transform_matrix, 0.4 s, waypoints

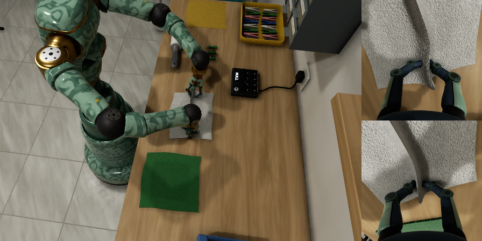R 478 -202 13, 3 14 -99, 98 -21 -1, 3, tips 0 -11 96, 0 3 93. L 469 -41 12, -7 -33 -94, -98 21 0, 3, tips 0 12 95, 0 -2 93. Camera 497 -662 920, -6 48 -87, 99 13 0
right matrix: 0.211 0.977 0.025 0.478 0.967 -0.212 0.140 -0.202 0.142 -0.005 -0.990 0.013; gripper: 0.003; thumb: 0.000 -0.011 0.096; index: 0.000 0.003 0.093
left matrix: -0.202 -0.977 -0.069 0.469 -0.920 0.214 -0.327 -0.041 0.335 -0.002 -0.942 0.012; gripper: 0.003; thumb: 0.000 0.012 0.095; index: 0.000 -0.002 0.093

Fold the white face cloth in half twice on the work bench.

right matrix: 0.211 0.977 0.027 0.478 0.967 -0.213 0.141 -0.202 0.143 -0.004 -0.990 0.014; gripper: 0.000; thumb: 0.000 0.003 0.089; index: 0.000 -0.011 0.086
left matrix: -0.202 -0.977 -0.069 0.470 -0.921 0.214 -0.327 -0.041 0.334 -0.003 -0.943 0.014; gripper: 0.000; thumb: 0.000 0.000 0.089; index: 0.000 0.011 0.086
